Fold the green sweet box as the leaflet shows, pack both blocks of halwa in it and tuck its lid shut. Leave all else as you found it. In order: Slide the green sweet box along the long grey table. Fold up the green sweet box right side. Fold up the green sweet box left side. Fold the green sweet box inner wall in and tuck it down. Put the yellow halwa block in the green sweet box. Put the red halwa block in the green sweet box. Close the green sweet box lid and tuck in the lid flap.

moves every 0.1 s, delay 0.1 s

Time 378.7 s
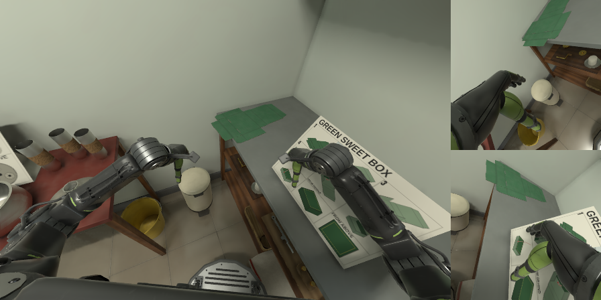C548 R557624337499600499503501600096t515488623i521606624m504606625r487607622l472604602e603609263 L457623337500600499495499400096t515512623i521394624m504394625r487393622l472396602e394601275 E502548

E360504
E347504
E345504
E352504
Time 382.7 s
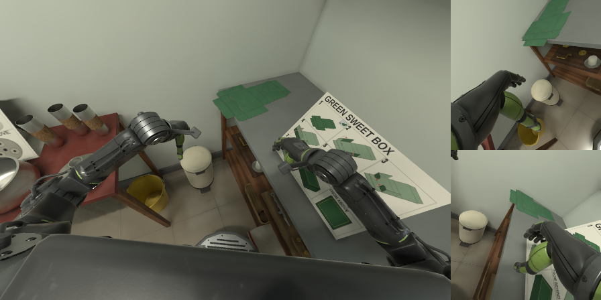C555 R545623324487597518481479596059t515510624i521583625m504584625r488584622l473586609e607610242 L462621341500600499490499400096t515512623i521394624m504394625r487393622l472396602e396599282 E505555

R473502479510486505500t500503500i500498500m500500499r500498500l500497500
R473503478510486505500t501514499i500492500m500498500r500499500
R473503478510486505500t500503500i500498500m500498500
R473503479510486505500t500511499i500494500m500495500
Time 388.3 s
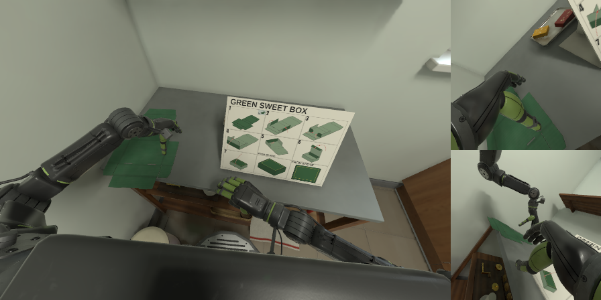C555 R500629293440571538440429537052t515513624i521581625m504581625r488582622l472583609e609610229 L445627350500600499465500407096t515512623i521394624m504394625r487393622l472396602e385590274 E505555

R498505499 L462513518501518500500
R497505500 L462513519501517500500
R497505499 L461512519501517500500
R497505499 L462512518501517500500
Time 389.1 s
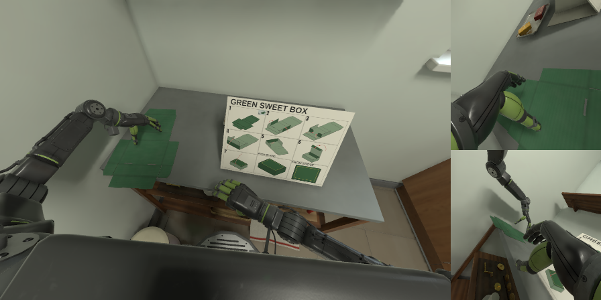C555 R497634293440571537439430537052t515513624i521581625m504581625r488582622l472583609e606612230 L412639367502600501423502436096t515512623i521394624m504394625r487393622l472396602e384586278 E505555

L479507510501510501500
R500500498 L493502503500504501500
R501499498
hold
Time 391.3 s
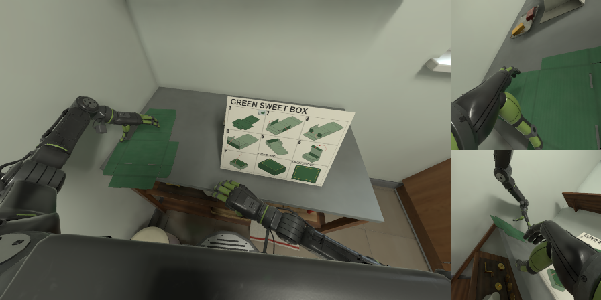C555 R497636293440571537440430537052t515513624i521581625m504581625r488582622l472583609e606612229 L404642371501600501416502447096t515536607i521371608m504370609r487372606l471380589e390586287 E505555

L501513499500501500500l499496495
L501521499
L501524500
L501521500
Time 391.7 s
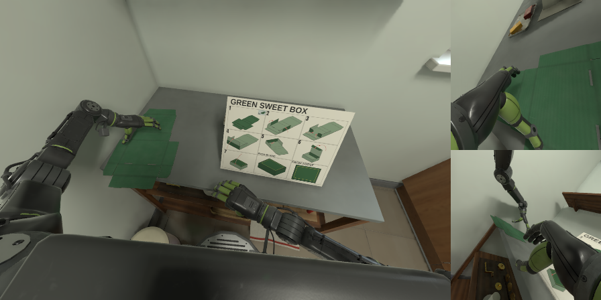C555 R497636293440571537440430537052t515513624i521581625m504581625r488582622l472583609e606612229 L404647371502600501415502447096t515536606i521370607m504370608r487369604l469375584e392588288 E505555

L500513499
L501506499501501500500
L501504499
L501504499
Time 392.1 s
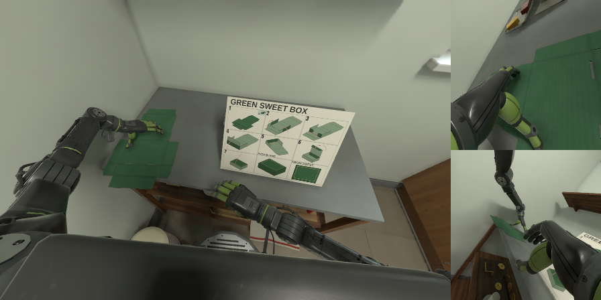C555 R497636293440571537440430537052t515513624i521581625m504581625r488582622l472583609e606612229 L404654371502600501415502448096t515536606i521370607m504370608r487369604l469375583e395590290 E505555

L501504499
L503504497
L507505494
R500499499 L512505489500501500500
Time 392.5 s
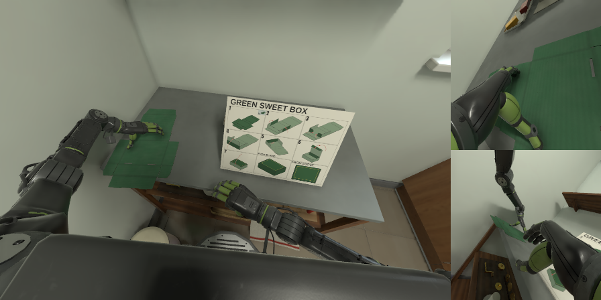C555 R497636293440571537440429537052t515513624i521581625m504581625r488582622l472583609e605612229 L404656371502600501415502448096t515537605i521370607m504369608r487369604l469375583e396591290 E505555

L517505484499502500500t502499502
L520505481499502500500t503499502m501502501
L523505478499503500500t504499502
L526505475499503499500m502503502
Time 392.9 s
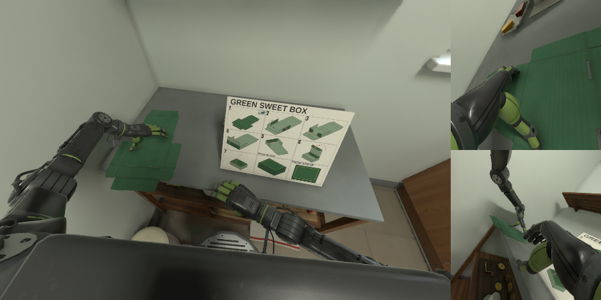C555 R496636293440571537440429537052t515513624i521581625m504581625r488582622l472583609e605613230 L410657366501600502414502450096t512537605i521370607m503368607r487369604l469375583e392593284 E505555

L528506474499503499500t505499502
L529506474499503499500m503504503
L529506474499503499500t505499502
L528506475499503499500i500501500
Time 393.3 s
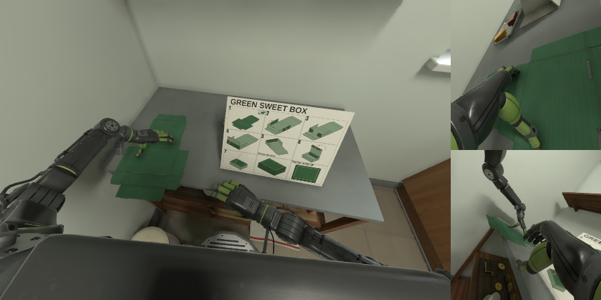C555 R496636293440571537440429537052t515513624i521581625m504581625r488582622l472583609e605613230 L422656356501600502411501454096t514537606i521370607m503368607r487369604l469375583e387594274 E505555

L529506475499503499500t505498502m503505503
L529506475499503499500
L529506475499503499500
L530506476m502505503
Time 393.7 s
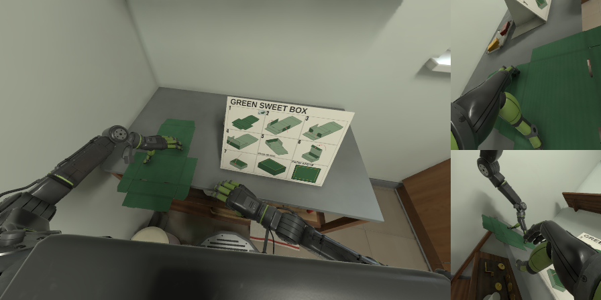C555 R496636293440571537440429537052t515513624i521581625m504581625r488582622l472583609e605613230 L432656348501600502410502457096t516537606i521371607m504368607r487369604l469375583e386595270 E505555

L532506477499502500500i500499500
L531506478499502500500m502506504
L531506480499502499500
L529506482
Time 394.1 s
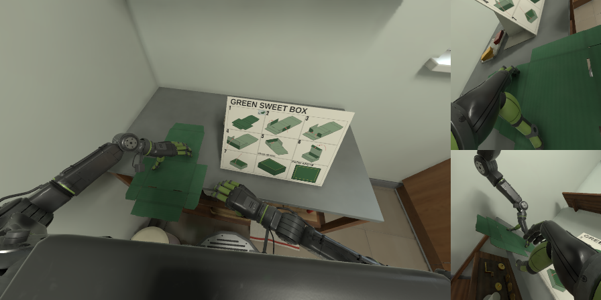C555 R496636293440571537440429537052t515513624i521581625m504581625r488582622l472583609e605613230 L444656340501600502409502459096t516537606i521370607m504369607r487369604l469375583e385596268 E505555

L527506484498502500500t502497503
L524506487
L521506489t501497503
L517506491m502506504
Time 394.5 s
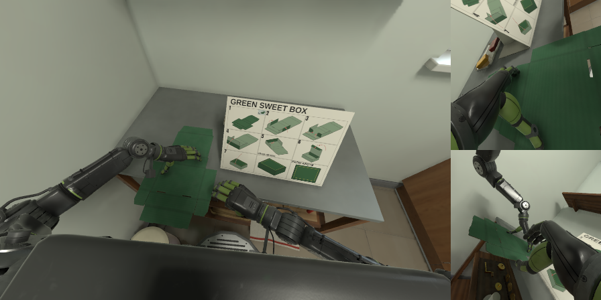C555 R496635293440571537440429537052t515513624i521581625m504581625r488582622l472583609e605613230 L455656335502600502408502461096t516537605i521370607m504369608r487369604l469375583e388599268 E505555

hold
Lt501496503
hold
hold
Lt500496504
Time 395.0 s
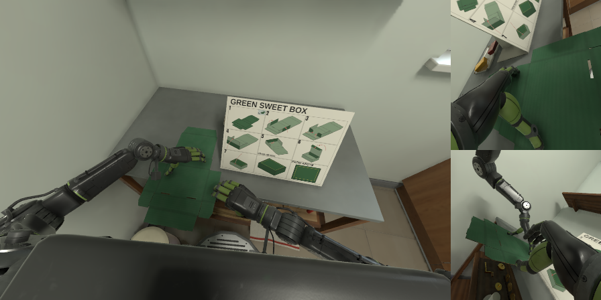C555 R496635293440571537440429537052t515513624i521581625m504581625r488582622l472583609e605613230 L458656334502600502408503461096t516537605i521370607m504370608r487369604l469375583e388600268 E505555

Re503498505
hold
Re504497507 Lm502505503
hold
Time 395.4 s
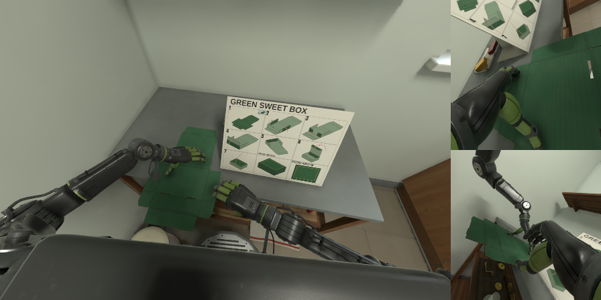C555 R496636293440571537440430537052t515513624i521581625m504581625r488582622l472583609e606612231 L458656334502600502408503461096t515537606i521370607m504370608r487369604l469375583e388600268 E505555

Re503497506 L502505496
hold
Re504497507 Lt500496503
L501506497
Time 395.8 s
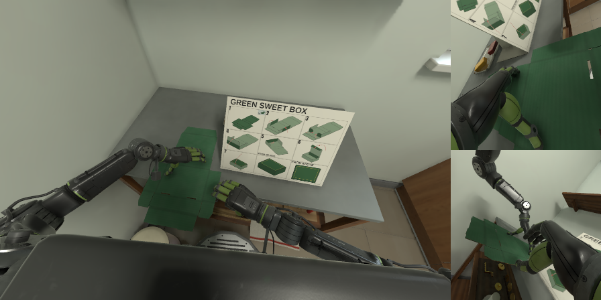C555 R496636293440571537439430537052t515513624i521581625m504581625r488582622l472583609e608611234 L458656334502600502408503461096t515537606i521370607m504370608r487369604l469375583e388600268 E505555

Re504496509 Lm502504502
Re505495510 L501505497
R497507503
R492520507500499500500
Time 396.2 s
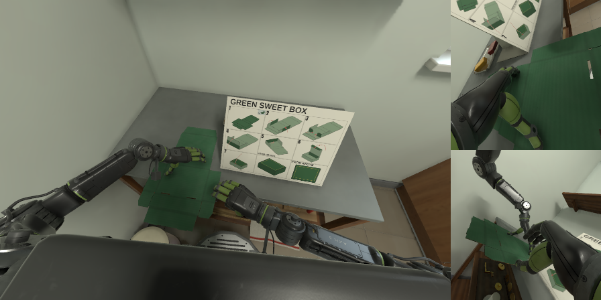C555 R496636293440571537439430537052t515513624i521581625m504581625r488582622l472583609e609609237 L458656334502600502408502461096t515537606i521370607m504370608r487369604l469375583e388600268 E505555

R488528509
R487529510
R485526509 Lm502503503
R484521508
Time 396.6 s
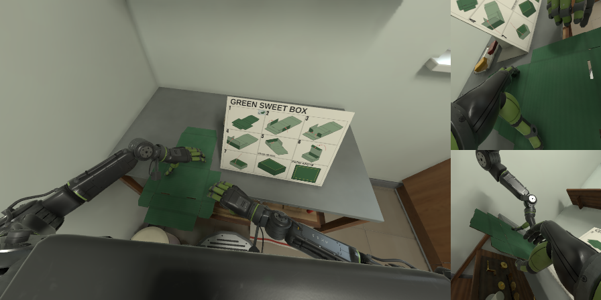C555 R491647297440571537439429536052t515513624i521581625m504581625r488582622l472583609e601616236 L458656334502600502408502461096t515537606i521370607m504370608r487369604l469375583e388600268 E505555

R482513508 L501506497
R480504508500500500500
R485494506 L501505497
R495485503 Lm502503502
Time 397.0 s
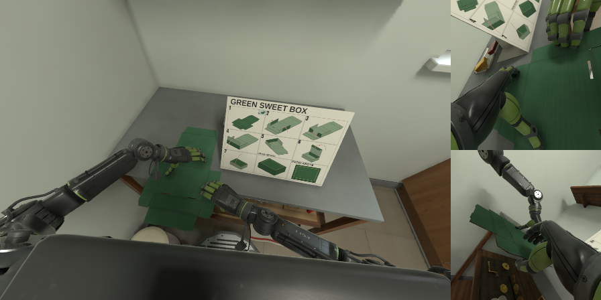C555 R483652300439571536439429536052t515513624i521581625m504581625r488582622l472583609e592621238 L458656334502600502408503460096t515537606i521370607m504370608r487369604l469375583e388600268 E505555

R500478501
R498474500e512488526
R493475501e507490529 Lm502502502
R488478502t501502500e499493528
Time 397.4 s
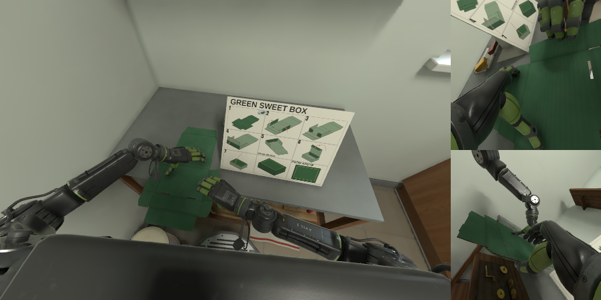C555 R481643301440571537439430536055t515511624i521581625m504581625r488582622l472583609e595618247 L458656334502600502408503461096t515537606i521370607m504370608r487369604l469375583e388600268 E505555

R482482503e492497527
R478486503t501505500e485500524
R476494504t501506500e481504518
R476501504t501507500e478507511 Lt501495504
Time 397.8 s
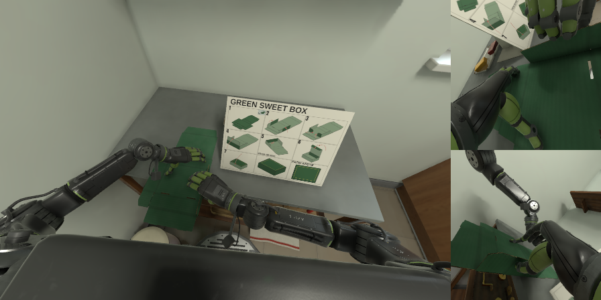C555 R473637302440571536439430536056t514510624i521581625m504581625r488582622l472583609e592617258 L458656334502600502408503461096t515537606i521370607m504370608r487369604l469375583e388600268 E505555

R482504503e482507505
R490503501500500501500t502506500e490504501
R501500500e500500498 Lm501502501
R512496497e510497496
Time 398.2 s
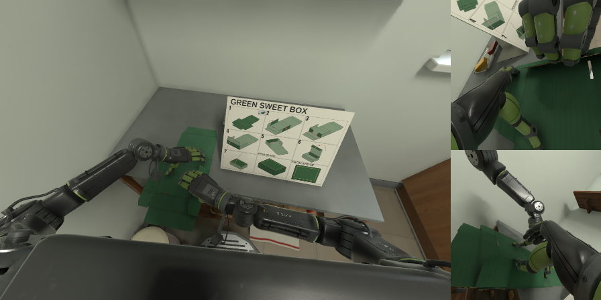C555 R467638304439571536439429536050t515515624i521581625m504581625r488582622l472583609e585619261 L458656334502600502408503461096t515537606i521370607m505370608r487369604l469375583e388600268 E505555

R520496491t501500500
R524499484
R522503477t500498500 Lt501496503m500502502
R516507472t500497500
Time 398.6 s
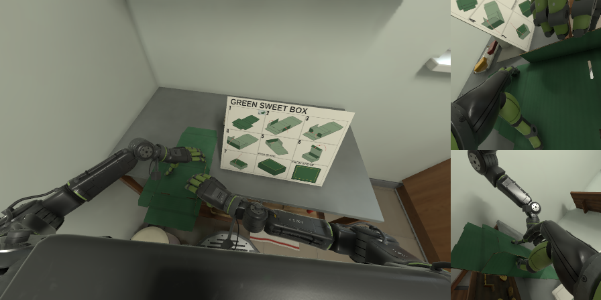C555 R476638297439571536439429536050t516516624i521581625m504581625r488582622l472583609e594618253 L458656334502600501408502461096t515537606i521370607m504370608r487369604l469375583e388600268 E505555

R505508472500502500500t499497500 Lm500501502
R495506477500505500500
R485501487500509500500 L501505497
R479497499500512500500
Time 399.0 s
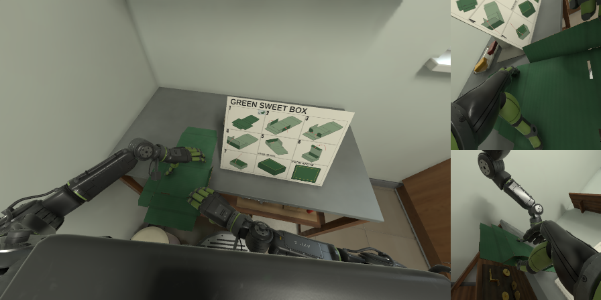C555 R475640288441571539441429539052t515513624i521581625m504581625r488582622l472583609e593620242 L458656334502600502408502461096t515536606i521370607m504370608r487369604l469375583e388600268 E505555

R479494508500514500500e464516489
R481492514500514500500e464513492
R486493518500514500500e465510492
R490494522500515500500e466508491 Lt501497503m501502502
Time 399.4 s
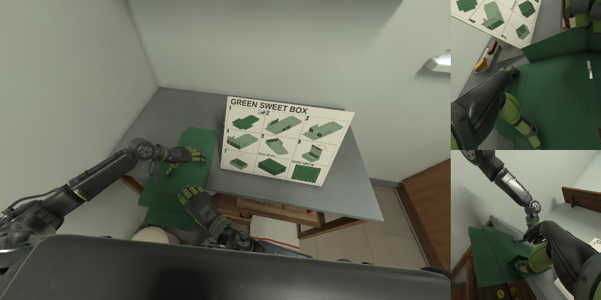C555 R467638293450571550450429550053t515512624i521581625m504581625r488582622l472583609e579627236 L458656334502600502408502461096t515536606i521370607m504369608r487369604l469375583e388600268 E505555

R496496523500515500500e472506496
R501497524501514500500e478504500
R506499523501513500500e483503500 Lm502502501
R511501521500512500500
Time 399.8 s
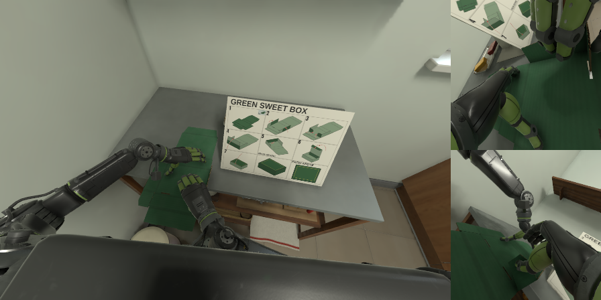C555 R467637305464571561463429560053t515512624i521581625m504581625r488582622l472583609e565630234 L459656334502600502408502461096t515537606i521370607m504370608r487369604l469375583e389600268 E505555

R510501515500508500500
R506500508500504500500 Lt502497503
R499489499500499500500
R493475490500493500500 Lm501501502
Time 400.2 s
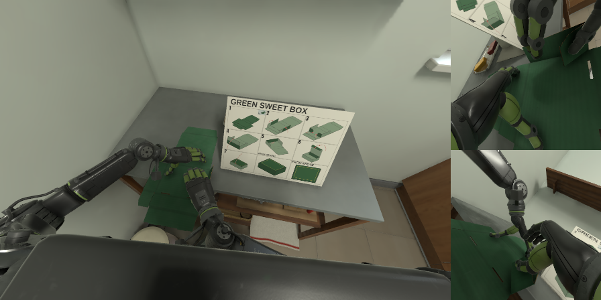C555 R469637309469571563468430563053t515513624i521581625m504581625r488582622l472583609e563630234 L459656334502600502408502461096t515537606i521370607m504370608r487369604l469375583e389600268 E505555

R493474489500492500500
R497488495
R500497499
hold
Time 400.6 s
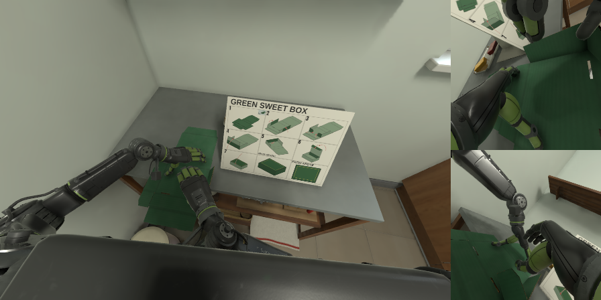C555 R467629305464571560463430561053t515513624i521581625m504581625r488582622l472583609e564630236 L459656334502600502408502461096t515537606i521370607m504370608r487369604l469375583e389600268 E505555

hold
hold
hold
L501503497t501496503i500502502m501503503r500501501l500501501
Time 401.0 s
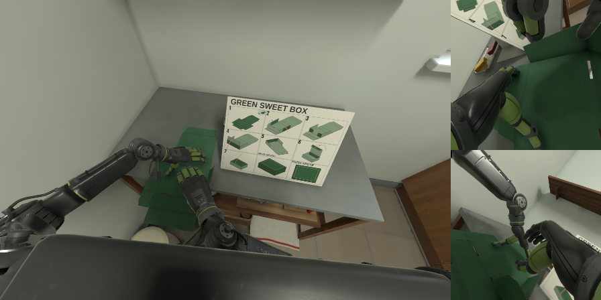C555 R467629305464571560463430561053t515513624i521581625m504581625r488582622l472583609e564630236 L459656334502600502408502461096t515537606i521370607m504369608r487369604l469375583e389600268 E505555

R501498502499499499500 L501492497t500490508i500513510m500513510r500512510l503510511
R500497504498498498500 L501479497t500487510i500513510m500513510
R500497504497497497500 L497472497501500498500i500513510m500513510r500511509l502509509
R499497503497497496500 L491474494502500496500t500494505i500512508m500512508r500511508l500511509
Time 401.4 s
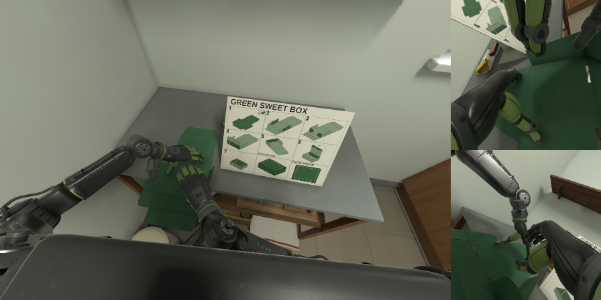C555 R466629306464573558460432561053t515513624i521581625m504581625r488582622l472583609e564630238 L459650333502600501408502461096t515526614i521381616m504381618r487380613l472384593e387598268 E505555

R499496502497497496500 L482482489503500493500t500496502i500513507m500513506r500512507l500511508
R499496502496497497500 L476487486504500491500t500497502i500515505m500514503r500513505l500510507
R499498503495496495500 L472491484505500489500t500496502i500513503m500512502r500513502l500511506
R499500505494495494500e501495528 L471493483505500488500t500495503i500509501m500512501r500511501l500508504
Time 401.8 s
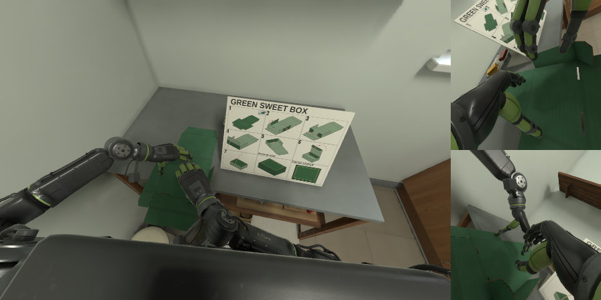C555 R466628307466578552453438563053t515513624i521581625m504581625r488582622l472583609e564629244 L450643328513599506409515461096t515520618i521399625m504397625r487395621l472396603e379589261 E505555

R498503508493493492500e501492534 L470494483505499488500t500492504i500513500m500513500r500513500
R498506510491492490500 L471494484505499488500t500492504i500512500m500512500r500512500e490482469
R498506511490491490500 L471494485505500488500t500489503i500512500m500512500r500512500l501506503e497497466
R497507511489490489500 L470495483505500488500t500490502i500505500m500505500r500505500l501513503e503508464
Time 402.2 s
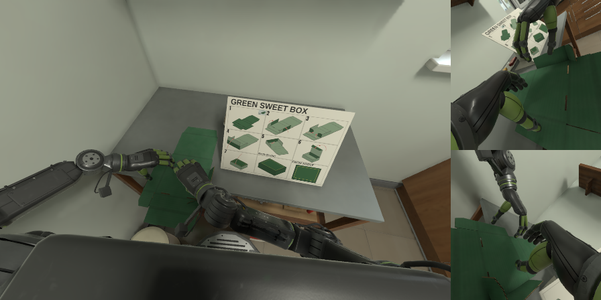C555 R465631311472588539439452563053t515513624i521581625m504581625r488582622l472583609e564626257 L438641322530594514414533462083t515512623i521414625m504413625r487411621l472403606e372578248 E505555

R496507510489490488500 L469495483505500488500t500491501i500504500m500504500r500505500e508515463
R496507510490491489500 L469494483505499488500t500488500r500504500l500507501e511518467
R497508510490491489500 L469495482505499488500t500488500r500503500e512517472
R496508510489490489500 L471495482505500488500t500489500e511515478
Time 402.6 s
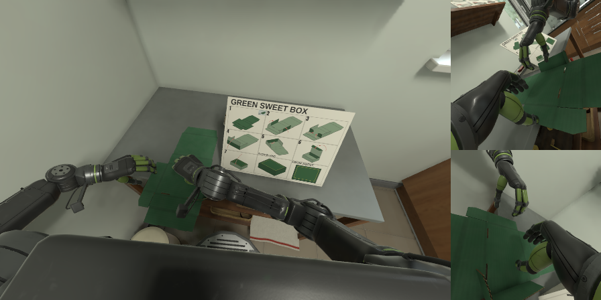C555 R464636315485597519422477558053t515513624i521581625m504581625r488582622l472583609e561617276 L423638315548585523423553465061t515495625i521419625m504419625r488418622l473416609e376584229 E505555

R496507511489490489500 L475496484504500489500t500495500i500504500m500502500
R496508511489491489500 L479498487503500491500t501481499i500511499m500506499e511516490
R496509509490491490500 L485501491502500494500t500495500i500502500m500501500e511516495
R497511507492492491500e486481520 L492503494501500496500t500501500i500495500m500498500e508513499
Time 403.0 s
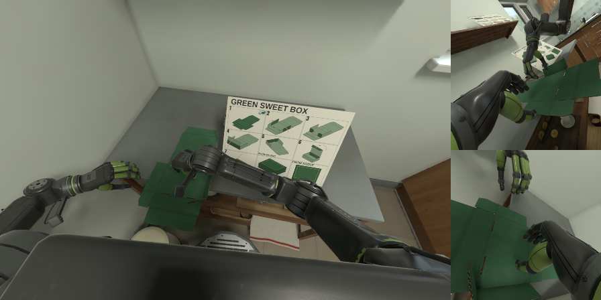C555 R462639319498600504413497550053t515513624i521581625m504581625r488582622l472583609e556611285 L415636310558577527431564468042t515482624i521426625m504422625r488418622l473416609e379589225 E505555

R499516505495495494500e493484517 L497505497e505509501
R500519503497497497500e498488511 L500505498
R500518500e501492507
R501516499e502493506
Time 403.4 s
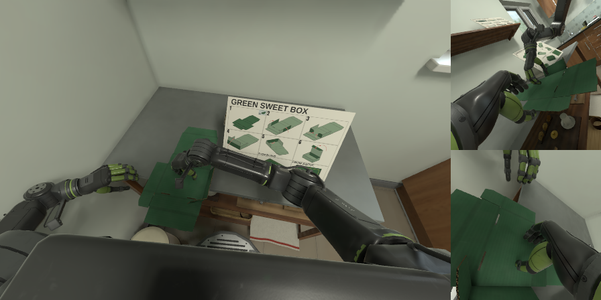C555 R462647321507600497410507543053t515513624i521581625m504581625r488582622l472583609e553605291 L413639309560575528432566468052t515487625i521419625m504419625r488418622l473416609e382593224 E505555

R501513499e502495505 L501500499
R501508499e500496504
R502505499e500499502
R502505499
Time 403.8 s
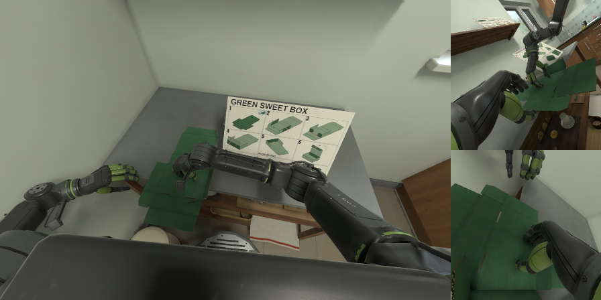C555 R461650321505600497410506543052t515513624i521579625m504580625r488582622l472583609e554602294 L413639309560575527432566468053t515487625i521419625m504419625r488418622l473416609e382593225 E505555

R502505499i500503500
hold
Rm500501501 L502501500
Ri500504501 L506512504501500498500
Ri501505501m500502501 L510524508502500497500
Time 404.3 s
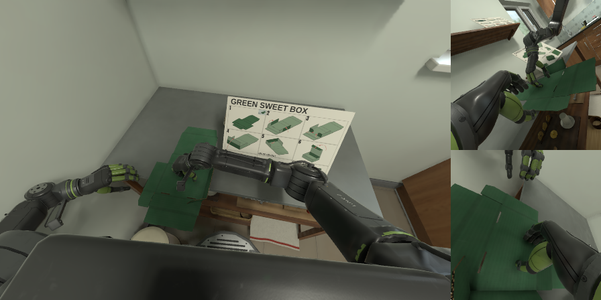C555 R461650321505600498410505543052t515513624i521579625m504580625r488582622l472583609e555602294 L414639310560575528432566468053t515487625i521419625m504419625r488418622l473416609e381593225 E505555

L513529510502500496500
Ri501506501 L515527509502500497500
L519521506e511514509
L521513502
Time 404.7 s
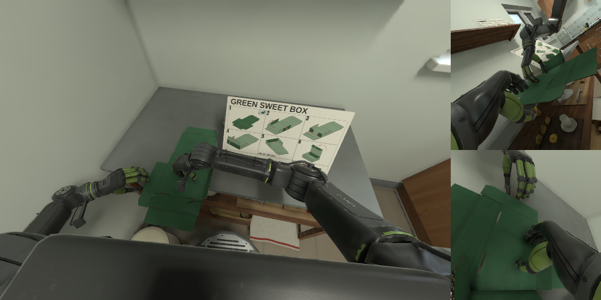C555 R461650321505600498410505543052t515513624i521579625m504580625r488582622l472583609e555602294 L421652314564571530436571470053t515487625i521419625m504419625r488418622l473416609e388604231 E505555

Ri500507500 L519502500
L515492499
Ri500508500m500502500 L507482499
L502476499
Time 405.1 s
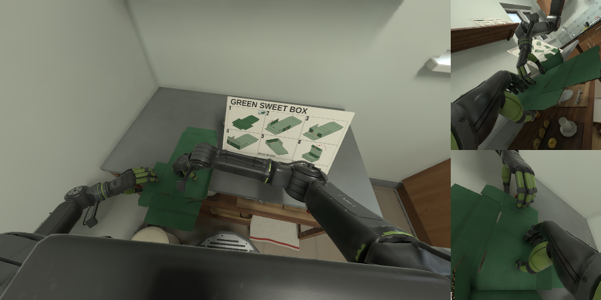C555 R461650321505600498410505543052t515513624i521579625m504581625r488582622l472583609e555602294 L426650314564571530436571470054t515488625i521419625m504419625r488418622l473416609e389604229 E505555

Rm500502501 L504474499
Ri501508501 L510475497e492488491
Ri501509501 L516480496t501498500
L520484495t501497500
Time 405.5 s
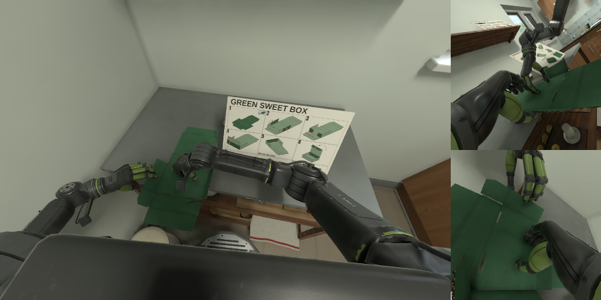C555 R461650321505600498410505543052t515513624i521579625m504581625r488582622l472583609e555602294 L429642313564571530435570470056t514490625i521419625m504419625r488418622l473416609e386600226 E505555

Ri501509500 L524490494t502495499
Ri501510500 L525497494
L523502495t502494500
L517504497e503503499
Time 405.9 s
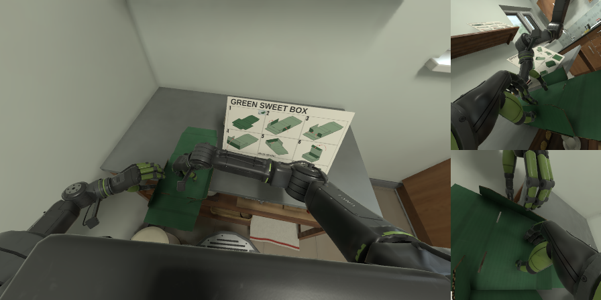C555 R461650321505600498410505543053t515513624i521581626m504581625r488582622l472583609e555602294 L439639311564571530436570470055t514489624i521419625m504419625r488418622l473416609e387600223 E505555

Ri500508500 Lt503495500
L498499500
L484496500
L474496497t502500500
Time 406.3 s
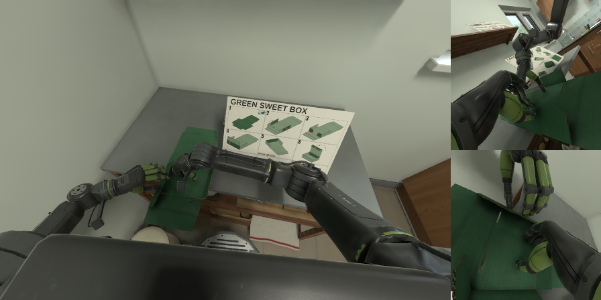C555 R461650321505600498410505543054t515513624i521582626m504581625r488582622l472583609e554602294 L438639311564571530436571470049t516483624i521419625m504419625r488418622l473416609e387600222 E505555

Ri500507500 L471501490
Rm500501500 L474506482t501502501e498493489
L482507477t499503500e500493485
Ri500506500 L491506475e503494483
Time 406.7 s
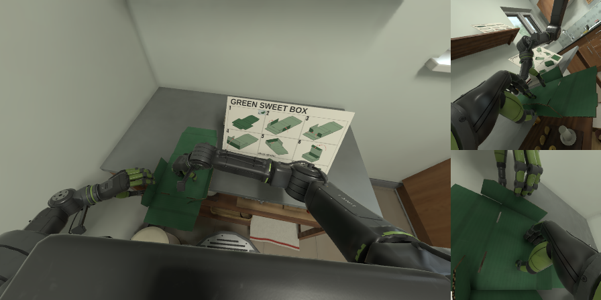C555 R461650321505600498410505543054t515513624i521582625m504581625r488582622l472583609e555602294 L428640305564571530436571470051t517485624i521419625m504419625r488418622l473416609e386598219 E505555

L506503480
L518499488t499501500
L524495496
L525493502
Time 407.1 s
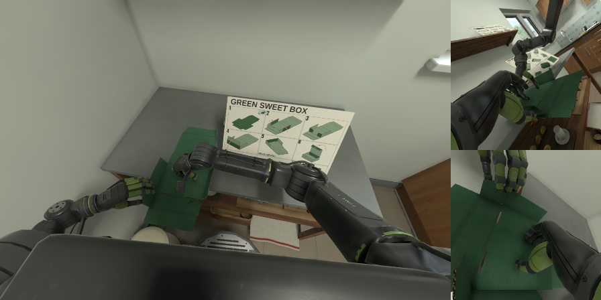C555 R461650321505600498410505543054t515513624i521582625m504581625r488582622l472583609e555602294 L431641298564571530436571470053t515487624i521419625m504419625r488418622l473416609e388596213 E505555

Ri500505500 L524493508500497500500e502502499
L520493514500493500500
L516495519500489500500
Ri500504500 L512497523500486500500
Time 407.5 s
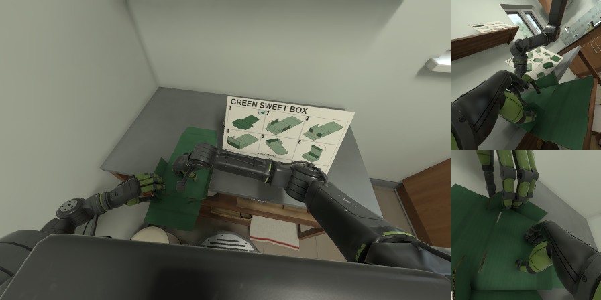C555 R461650321505600498410505543054t515513624i521582625m504581625r488582622l472583609e555602294 L441638302562571534438570466054t515488624i521419625m504419625r488418622l473416609e389597212 E505555

L506499524500486500500t500498500
L501499523501487500500t500498501
L498500519501491500500e504506504
Ri500504501 L498500511500495500500
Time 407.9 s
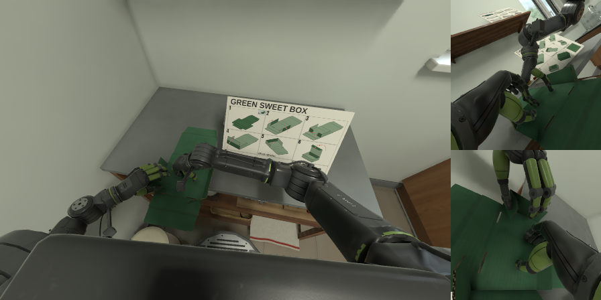C555 R461650321505600498410505543054t515513624i521582625m504581625r488582622l472583609e554602294 L442638313554571545446571455053t515487625i521419625m504419625r488418622l473416609e393601211 E505555

Ri500503501m500500501 L500500497500501500500
L501499483500507500500
L497499472500513500500t500501499
L492500467500518500500e489487498
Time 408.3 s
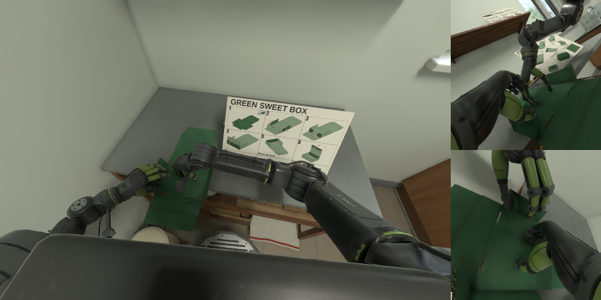C555 R461650321504600498410505543053t515513624i521581626m504581626r488582622l472583609e554602294 L441638308557571541442570459052t515486625i521419625m504419625r488418622l473416609e393600211 E505555

L482503467500519500500e485485503
L474506468500520500500
Ri501503500 L471510471500519500500
L472516474499519500500
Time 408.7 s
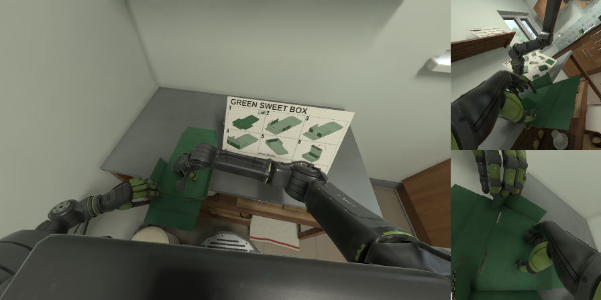C555 R461650321504600498410505543053t515513624i521581626m504581626r488582622l472583609e554602294 L433640295566571526434571475053t515487624i521419625m504419625r488418622l473416609e388596212 E505555

Rm500501500 L481522479499517500500
L490526483500515500500e494506523
L501526489500512501500
L511521494499508501500
